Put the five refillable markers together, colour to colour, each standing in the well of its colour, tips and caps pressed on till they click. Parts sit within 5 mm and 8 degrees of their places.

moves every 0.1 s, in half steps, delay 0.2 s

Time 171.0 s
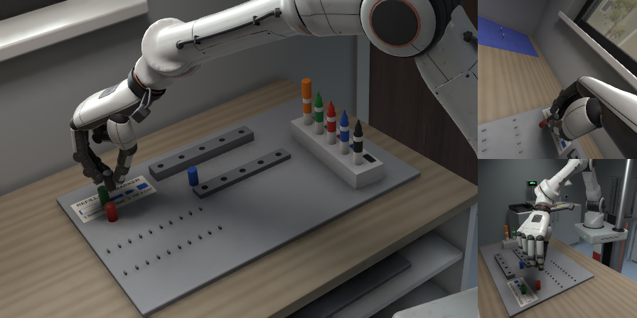C534 R430680513492600502404492527012t522549677i534584678m509581678r486558589l470556581e548583451

R610484518498496498500
R608484518498494498500
R612484520
R610486520498496496500
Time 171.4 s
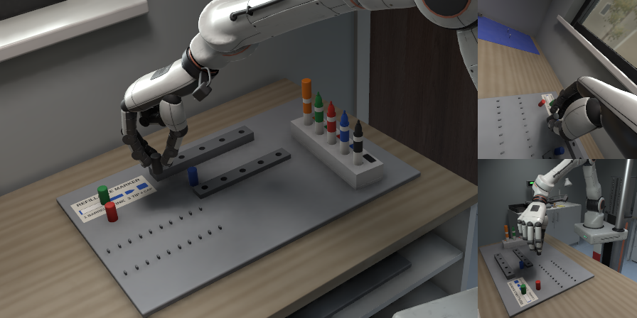C534 R452676517491600502403491524012t522549677i534584678m509581678r486558589l470556581e561576448

R610486520498496496500
R610484518498496496500
R610484518498496498500
R610484520500494498500
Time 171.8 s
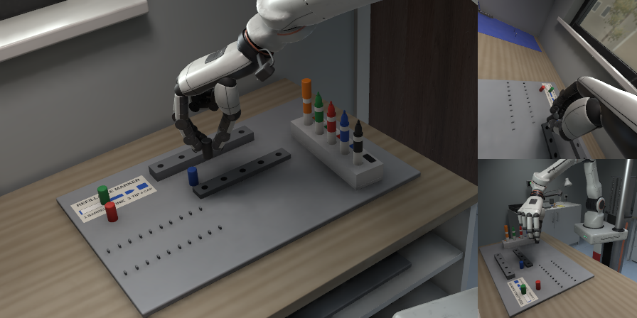C534 R476673521492600501403492521012t522549677i534584678m509581678r486558589l470556581e573571443

R608486520
R610484520498496496500
R612484520498494496500
R610486518
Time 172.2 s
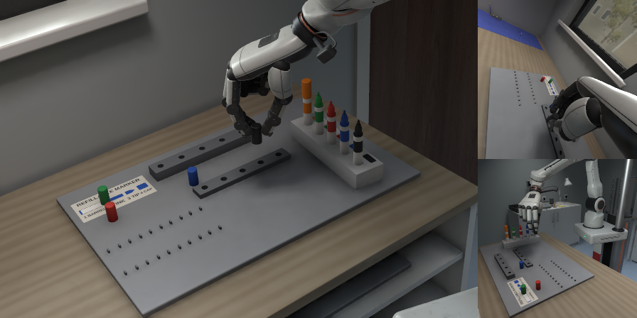C534 R502669526491600501402491518012t522549677i534584678m509581678r486558589l470556581e582568439

R608486518498496496500
R608486518498496496500
R608488520498496496500
R600494518498496496500
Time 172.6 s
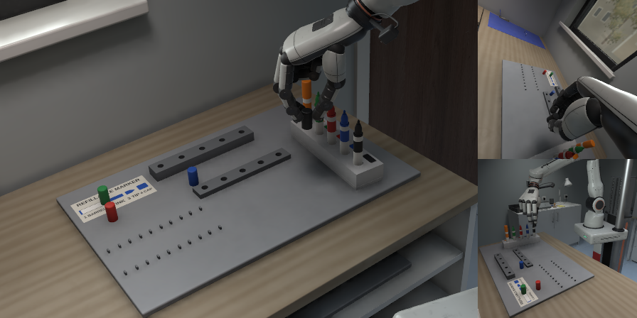C534 R522666529491600501402491515012t522549677i534584678m509581678r486558589l470556581e587567436

R582502515
R558506511
R526504504
hold
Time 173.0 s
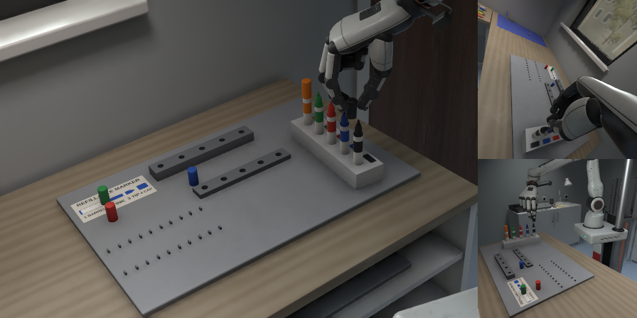C534 R540665533491600500401491514012t522549677i534584678m509581678r486558589l470556581e589567437

R500500500500498498500
hold
hold
R502508502500500498500
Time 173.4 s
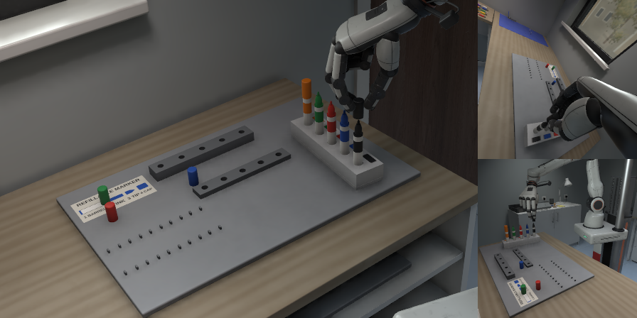C534 R540666533492600500401492513012t522549677i534584678m509581678r486558589l470556581e589568438

R502516506
R500522504500500498500
R500522500
R500524498
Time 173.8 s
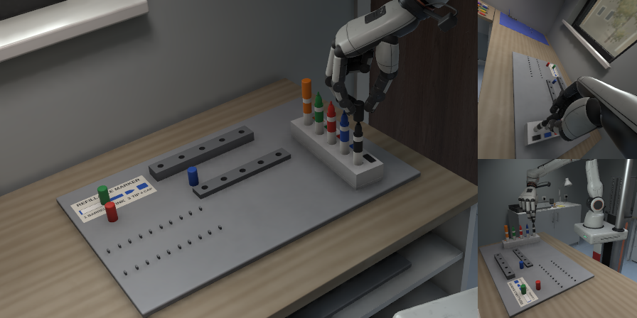C534 R540669534494600500401494513012t522549677i534584678m509581678r486558589l470556581e589568440

R502522498
R502518498
R502514498
R500508498
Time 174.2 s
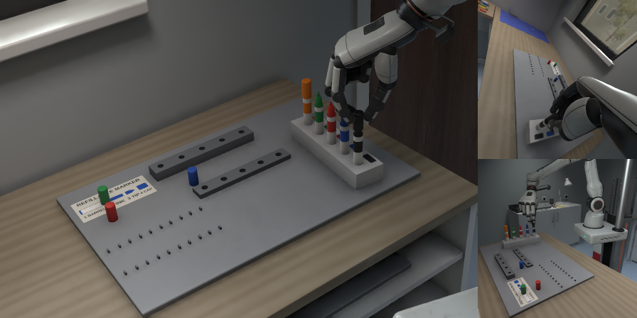C534 R540674534494600500401494513012t522549677i534584678m509581678r486558589l470556581e588568442

hold
hold
hold
R502500498t500506498i499497499m500497499
R502502498t501513496i499494498m500494497r500501498l500500498
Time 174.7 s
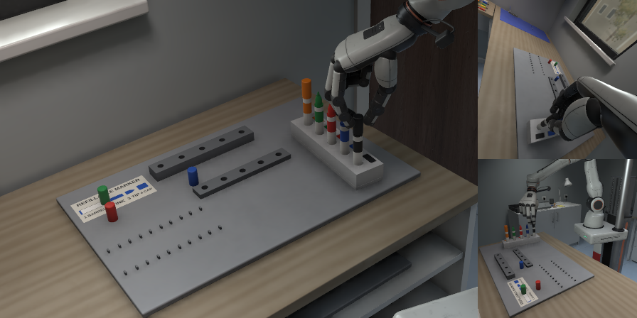C534 R540675534494600500401494513012t522549677i534584678m509581678r486558589l470556581e588569442

R502506500t502519494i498491497m500491496r500501496l500501497
R500510500l501501497
R500514498t501519494i498490497m499491496r500501496l501501497
R502518498t502521493i498489497m499490496r499501496l500501497
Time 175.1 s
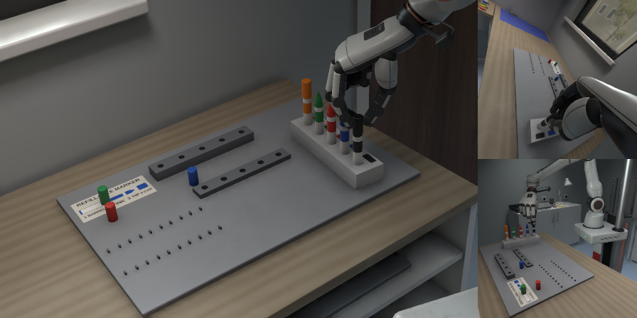C534 R540675534494600500401494513009t522552676i534583677m509580677r486559586l470557578e588569442

R502520498t502524491i498488496m499489495r499501496l500501497
R502520498498500500500i497487495r499501497l500501497
Rr500502497
R502514496i498488496
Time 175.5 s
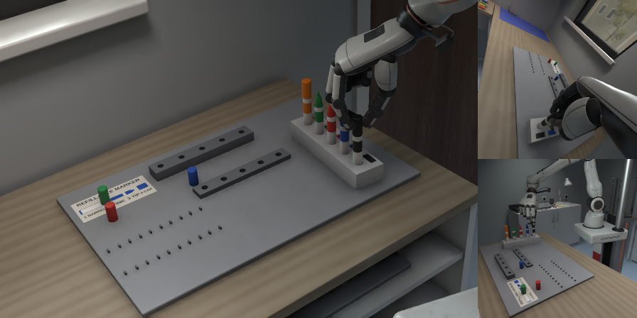C534 R540677534493600500401493513007t522553675i534583677m509579676r486560581l469559574e588569443

R502508496
R502498496
R500490498
R500484498
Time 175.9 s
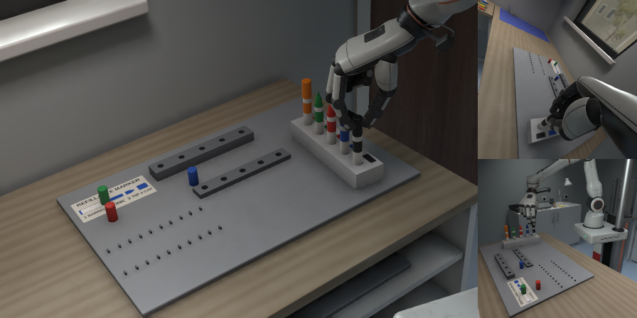C534 R540676534493600500401494513007t522553675i535584678m509579677r486561580l469559573e588569443

R500484498
R502492498
hold
hold
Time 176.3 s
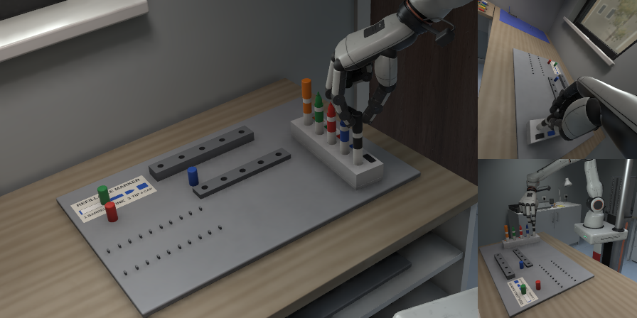C534 R540674534494600500401494513007t522553675i535584678m509579677r486561580l469559573e588569442

R500506498t501518494i497490497m500492497
R500512498t500506498i499497499m500497499
R502512498t500499500i500501500m500501500
R502506500t500499500
Rt500499500i500502500m500502500
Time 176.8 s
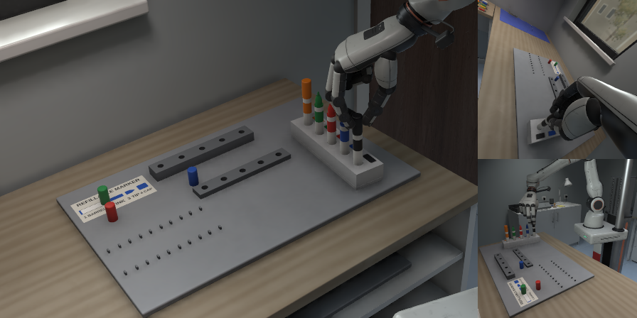C534 R540676534494600499401494513009t522551676i534585678m509579677r486561580l469559573e588569443

Rt500498500i500502500m500502500
R500498498t500494500i500506500m500508500r500499502l500499502
R500490498t499493500i500506500m500510500l500500504
R500462498i499503500m500507501r500497508l500498504
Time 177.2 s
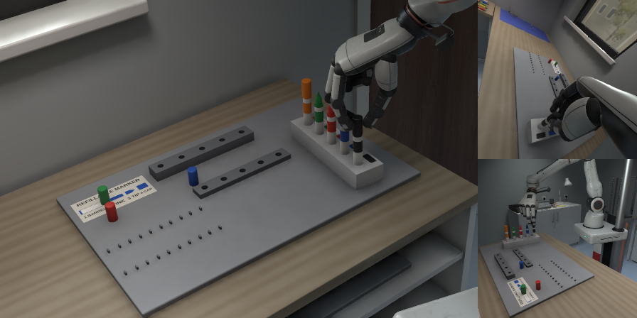C534 R540676534494600499401494513016t522548676i535588678m509583677r486561580l469559573e588569443

R494440498i499500500r500498506l501497508
R470450492t500499501
R440476489500498500500t500499501m500501500r500500503l501499505
R416500485500496500500r500500503
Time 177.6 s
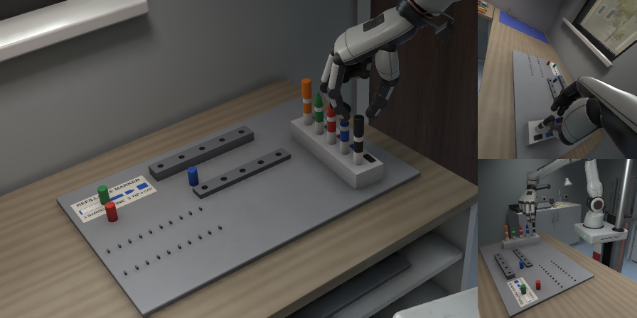C534 R539668534493600500401494513027t521543676i534591678m509590678r486558587l469556580e588568439

R404510483500496500500r500500503l501500502
R400514482500496502500r500500503
R400514482500496502500r500500503
R400516482500496502500
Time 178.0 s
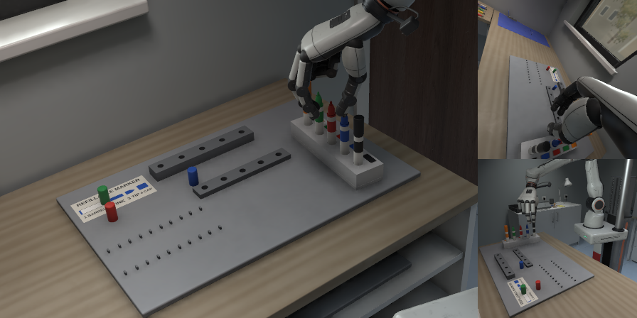C534 R520668531495600499401495510028t521542677i534591678m509591678r486558591l470555584e584569441

R400514484502496504500r500499502
R398514482502496504500
R398514482502496504500
R400516482502496504500
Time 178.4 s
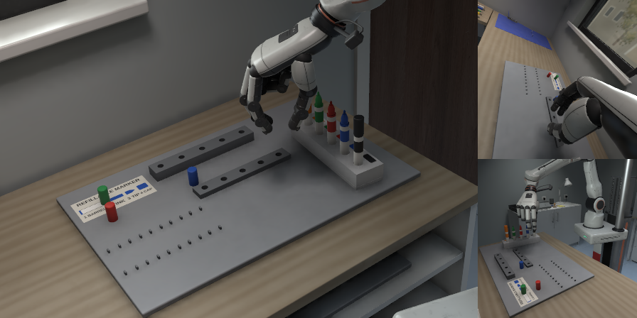C534 R498672527495600499400495507028t521542677i534591678m509591678r486557594l470555584e577571446

R400514482502496504500
R400514482500496504500
R400514484500496504500
R400516484502496504500
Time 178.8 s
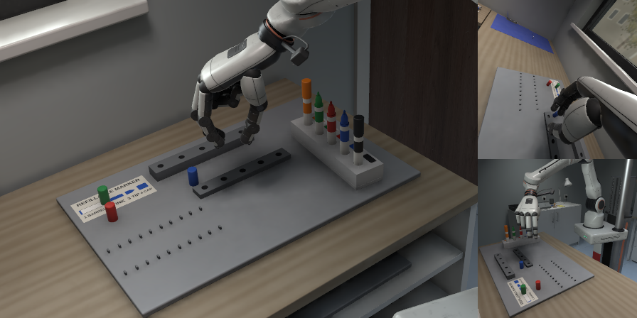C534 R475675524495600499400495504028t521542677i534591678m509591678r486557594l470555584e567575452

R402514483502496504500
R402514481
R400514484502496504500
R400514484
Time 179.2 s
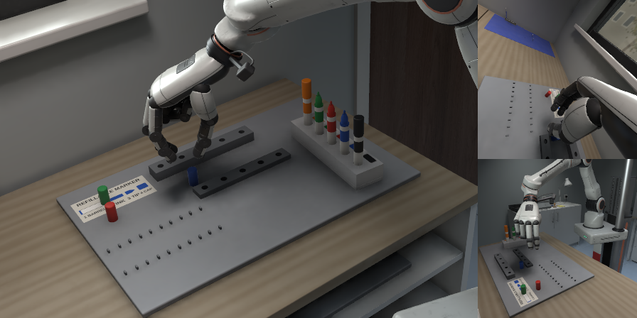C534 R450680520495600499400495500028t521542677i534591678m509591678r486557594l470555584e555582457

R402518483500496502500
R406530483500496504500
R416546485502496504500
R444554491
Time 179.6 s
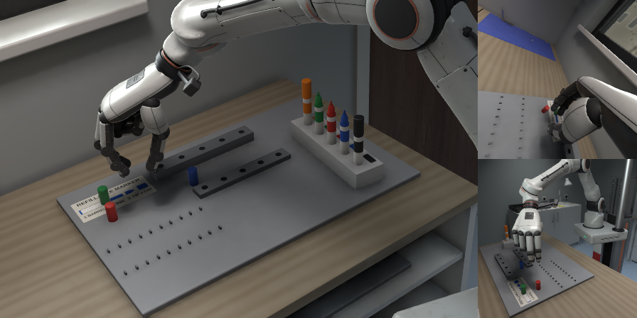C534 R431683517495600498400495497028t521542677i534591678m509591678r486557594l470555584e542593461

R470552494
R490532498500500504500
R500510500
R504498502
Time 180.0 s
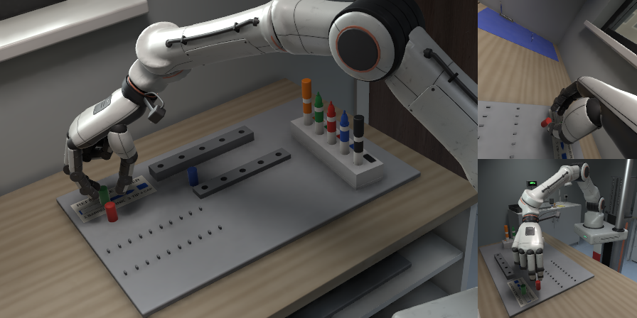C534 R420695515495600499400495496028t521542677i534591678m509591678r486557594l470555584e535601463

hold
hold
hold
R504498500
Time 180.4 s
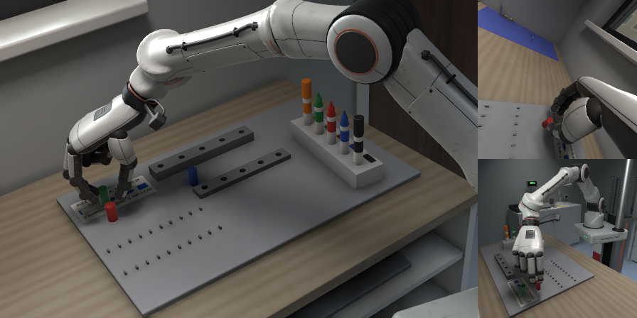C534 R420695515494600499400494496028t521542677i534591678m509591678r486557594l470555584e535601463

hold
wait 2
R504508498
R506518498502500502500
R506526498
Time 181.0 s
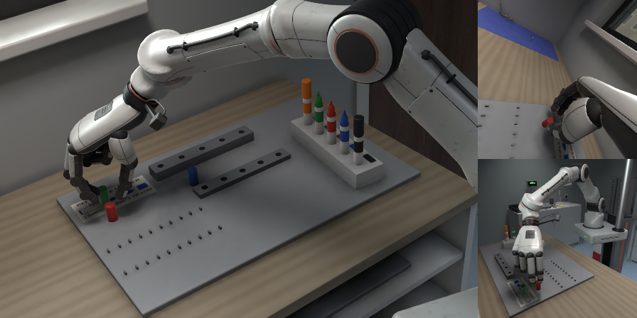C534 R420695516494600499400494496028t521542677i534591678m509591678r486557594l470555584e535601463

R504522498t500503500i500498500m500497500
R502516498t500506500i500496500m500495500
R502508498i500496500m500495500
R502502500t500505500i500495500m500495500
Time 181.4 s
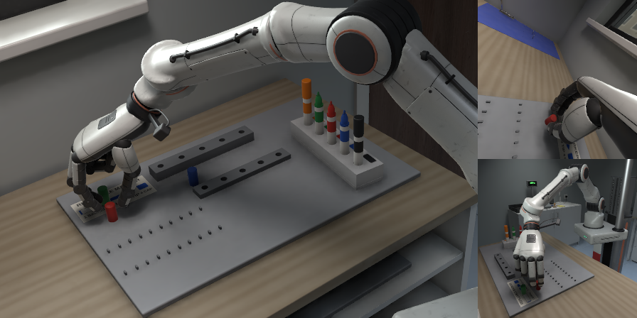C534 R420701515493600499400493496023t521545677i534589678m509589678r486557594l470555584e534602464

R502502500t500505500i500495500m500495500
Rt500505500i500495500m500495500
Rt500500499i500498500m500495500
Rt500503498m500500499r500501498l500500499
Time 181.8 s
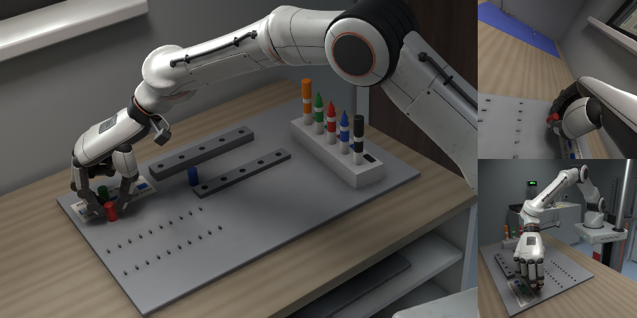C534 R420702516493600499400493496013t521549677i534584678m509583678r486557594l470555584e534602464

Rr500501497l500500498
R504492498t500505499r500501496l500501497
R504466500t500503500m500499500
R508434502
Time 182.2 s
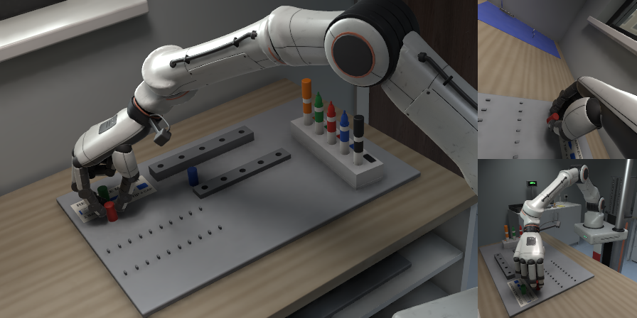C534 R420702516493600499400493496013t521550676i534584678m509584678r486558592l470556583e534602464

R526412508
R548412515
R572428523
R588446529
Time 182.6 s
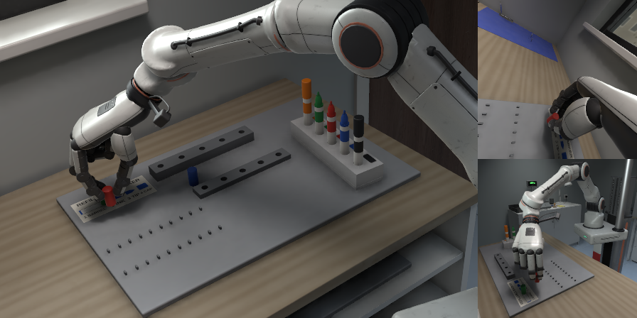C534 R424688517493600500400493496012t521550677i534584678m509584678r486558590l470556581e540595461

R596464531
R601474532
R603480532t501503499r500500499l501500499
R605482534
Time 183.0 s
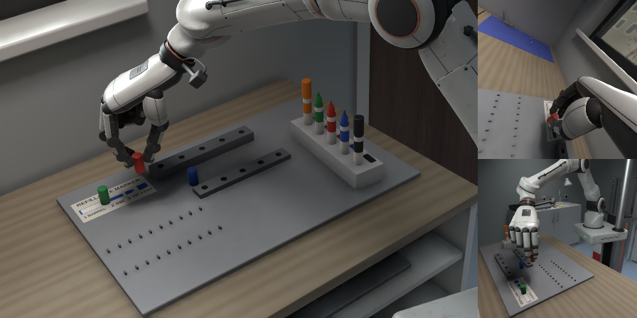C534 R442678523492600500400492496012t521550677i534584678m509583678r486558590l470556581e552585460

R603482534
R603482534
R603482532
R603484532
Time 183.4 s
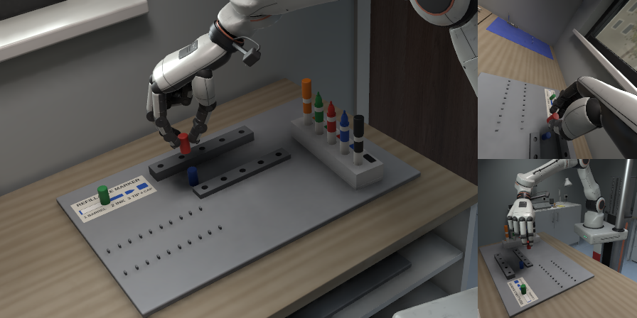C534 R464674531492600500400492496012t522550677i534584678m509583678r486558589l470556580e563580459

R605482534
R603482534
R603482534
R605484534
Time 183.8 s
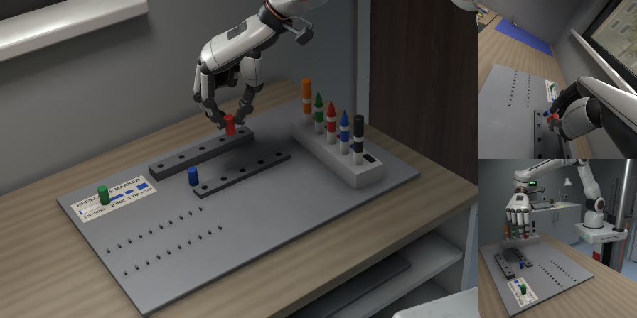C534 R488669539492600500400492496012t522550677i534584678m509583678r486558589l470556580e572577458

R603482534
R603482534
R603484534
R601486532
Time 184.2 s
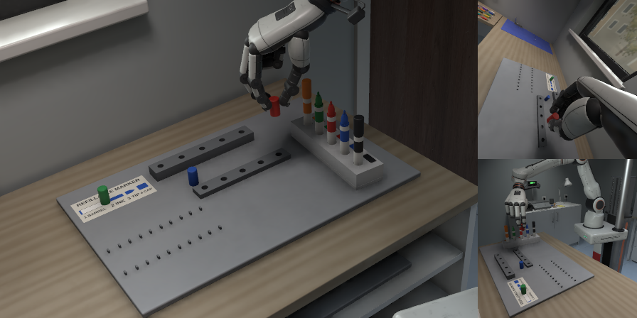C534 R507666545491600500400491496012t522550677i534584678m509583678r486558589l470556580e579575458

R586496527
R568504523
R536506513
R512502502
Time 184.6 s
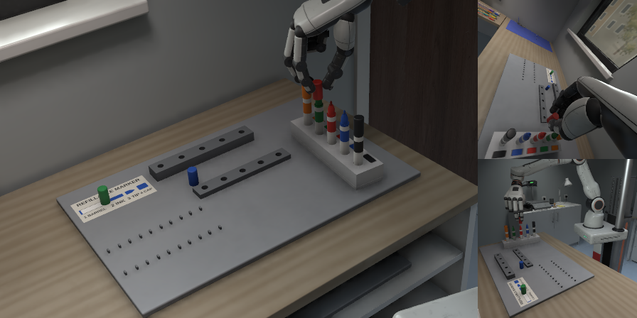C534 R528664552491600500400491496012t522550677i534584678m509583678r486558589l470556580e584576461

hold
hold
R502498500500500498500
hold
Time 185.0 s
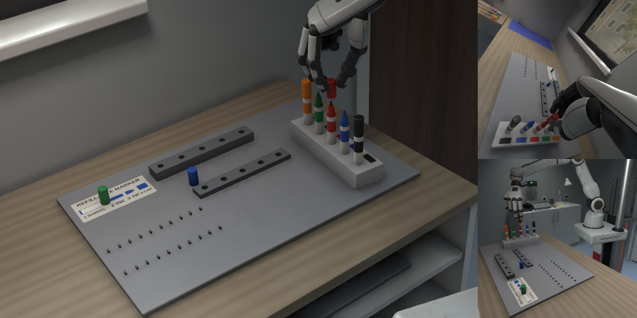C534 R530665553492600499400492496012t522550677i534584678m509583678r486558589l470556580e584576461

R500504500498500500500
R500514500494500504500
R502522502
R504524500
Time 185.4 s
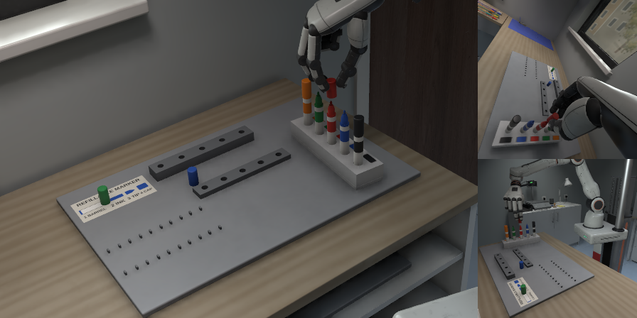C534 R529665553493600498400492496012t522550677i534584678m509583678r486558589l470556580e584577463

R502522498500500502500
R502522498
R502520498
R500516498
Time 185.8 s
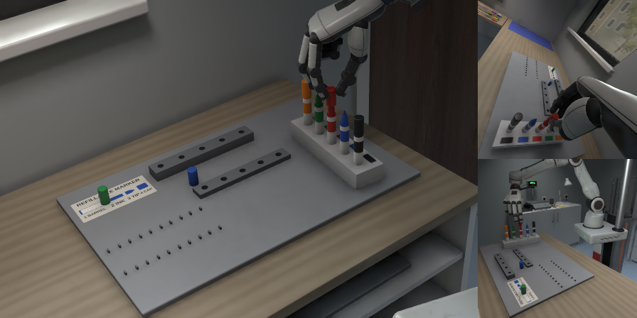C534 R530671553490599496401490496012t522550677i534584678m509583678r486558589l470556580e584578465

R500510498
hold
hold
R502498498
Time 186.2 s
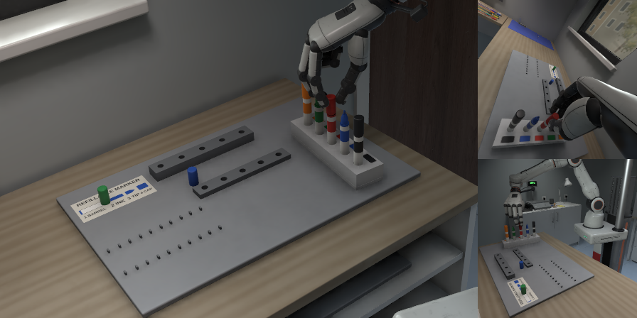C534 R529674553490599496401490496012t522550677i534584678m509583678r486558589l470556580e584579466

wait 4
R500498498
hold
hold
hold
Rt500508498i499495498m500496498
R502502498t501517495i498491497m500492496r499501498l500500498
R502506498t503526490i497487495m499488494r499500496l500501497
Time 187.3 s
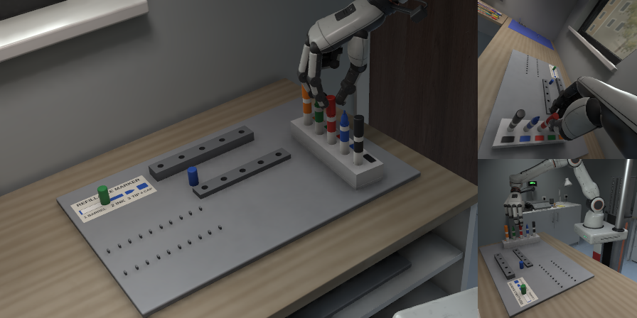C534 R529674553490599496401490496012t522550677i534583678m509583678r486558589l470556580e584579466

R502510498t503526490r500501496l500501497
R502514498t503525491i498487495m499488495r500501496l501501497
R502516498r500501496l501501497
R502518496r500501496l500501497
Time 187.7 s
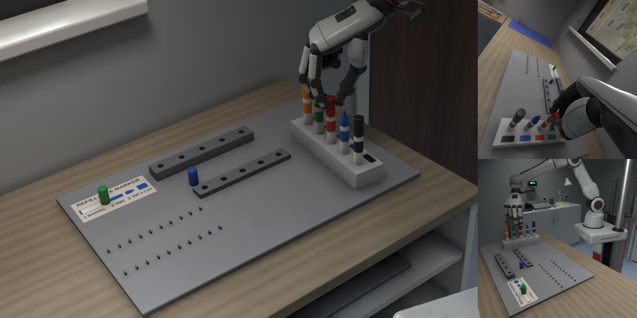C534 R529675553490599497401490496007t522553676i534582677m508582677r486559584l470558576e584579466

R502520496
Rr499502498l500501498
R500516496
R500510494
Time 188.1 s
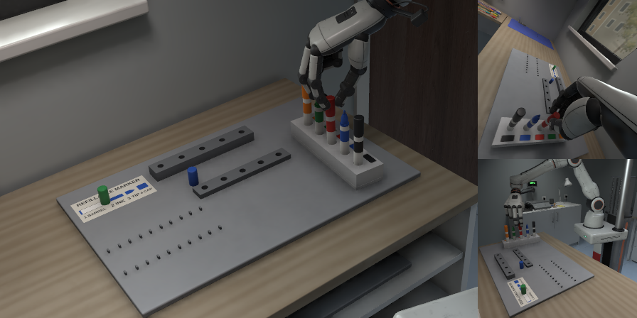C534 R530676553490599497401490496007t522554676i534582677m508582677r486560581l469559573e584579466

R500500494
R500492496
R500486496
R500486498
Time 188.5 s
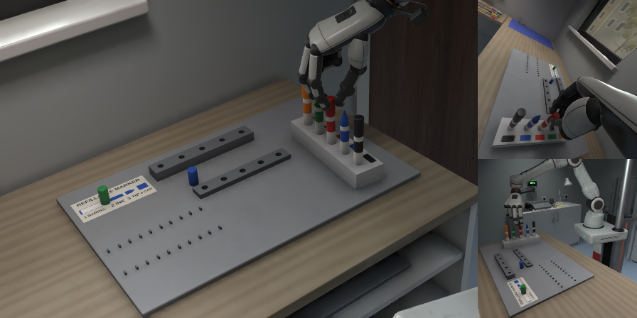C534 R529675553491599496401490496007t522553676i534582677m508582677r485561580l469559573e584579466

R502492498
hold
hold
R500504498t502519493i498492497m500491496r500501499
R500510498t501506498i499497499m500497499r500500499
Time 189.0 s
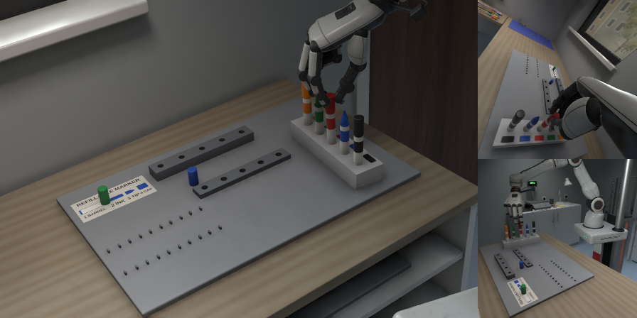C534 R530674553491599496401490496007t522553676i534582677m508582677r485561580l469559573e584579466

R502510498t500499500i500501500m500501500r500499500
R502504498t500499500i500501500m500501500r500500501
Rt500499500i500501500m500502500
Rt500498500i500502500m500502500
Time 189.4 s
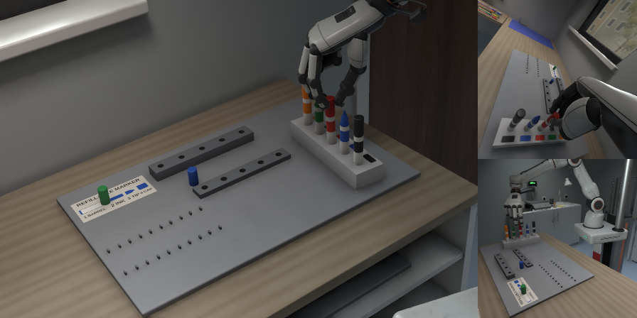C534 R529675553491599496401490496011t522552676i535584678m508584678r486560580l469559572e584579466

R502496498t500493500i500506500m500506500r500499502l500499502
R500490498t500491500i499507500m501507500r500498506
R498462498t500494500i499504500m501504500r500499506l501497507
R492440496500500498500r500499506l501499504
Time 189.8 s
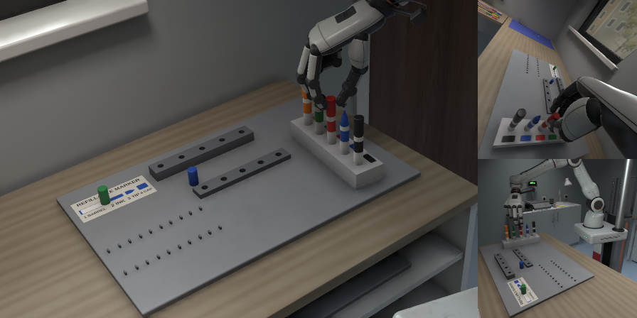C534 R529675553490599496401490496023t522545676i534589678m508590678r486559583l469558574e584579466

R464452491r500501505l502497505
R432482483t500499500r500500503l501498504
R406504477r500500503l501498504
R396510476
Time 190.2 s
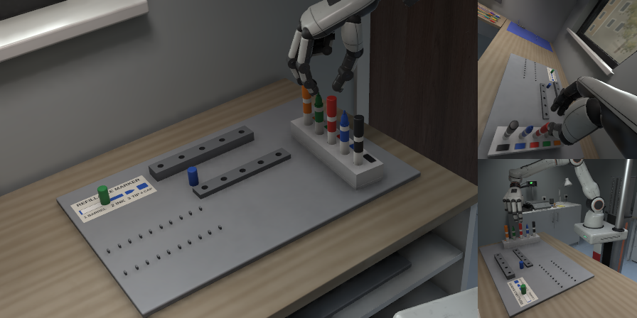C534 R522666551492600496400491496027t521543676i534591678m509591678r486559590l470555581e581578463

R394514474r500499502l500501502
R394518474502500500500
R396518474r500499501
R396516474r500499501l500500501
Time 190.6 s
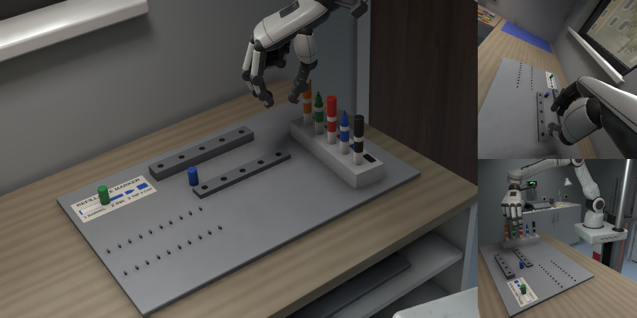C534 R496670546493600496400493496027t521542676i534591678m509591678r486558593l470555584e573579464

R396516476
R394516476504500502500
R394518474
R396516474
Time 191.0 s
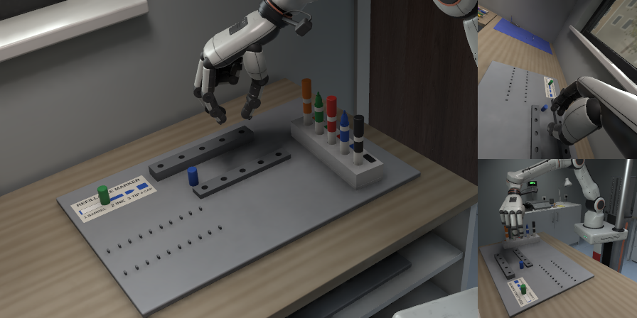C534 R475674542494600496400494495027t521542676i534591678m509591678r486557594l469555585e564583465

R394516476
R394516476
R396516476
R394516474
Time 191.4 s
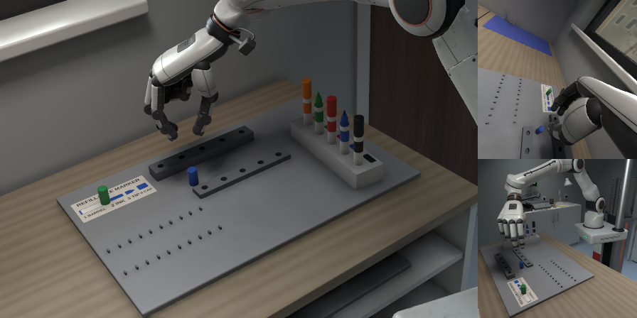C534 R452678537494600497400494495027t521542676i534591678m509591678r486557594l469555585e552590468

R396518474
R396520476504500502500
R402532477
R410546479
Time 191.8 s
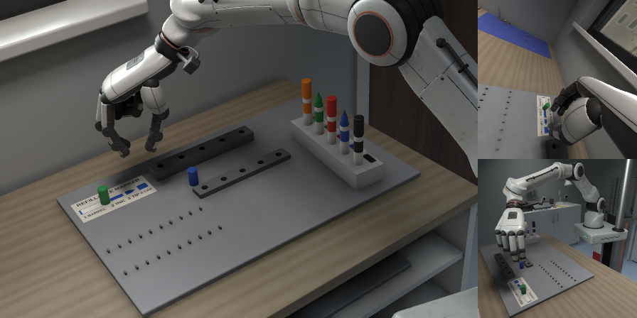C534 R429682532495600498400495495027t521542676i534591678m509591678r486557594l469555585e539602470

R438558485
R466558493
R488534496
R498512498
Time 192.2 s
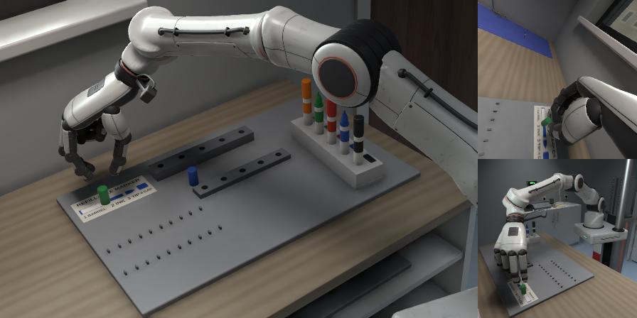C534 R414695529495600498400495495027t521542676i534591678m509591678r486557594l469555585e530616471

hold
hold
hold
hold
